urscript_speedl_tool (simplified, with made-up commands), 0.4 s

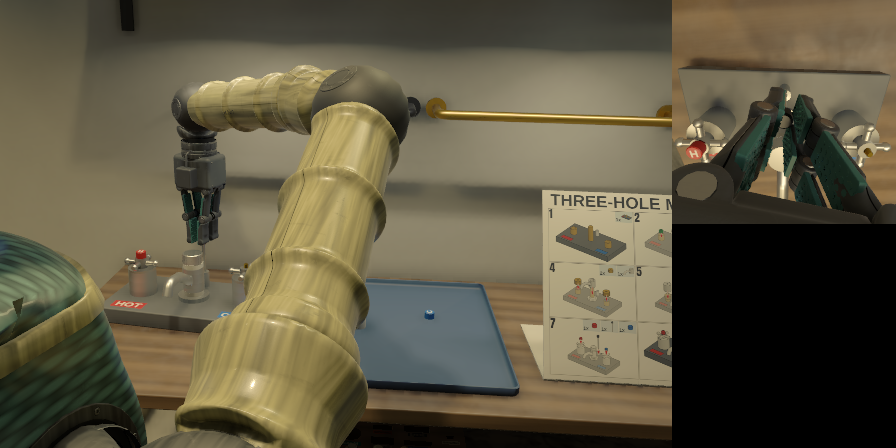R -239 397 1181, 0 100 0, 90 0 -44, 11. Base. Camera 536, 1 30 95, 100 -2 0

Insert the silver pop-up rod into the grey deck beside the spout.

speedl(in_tool([0.001, 0.001, -0.003, 0.00, 0.01, 0.00]), a=5)
rq_move(203)
set_base([0.000, 0.000, 0.000])
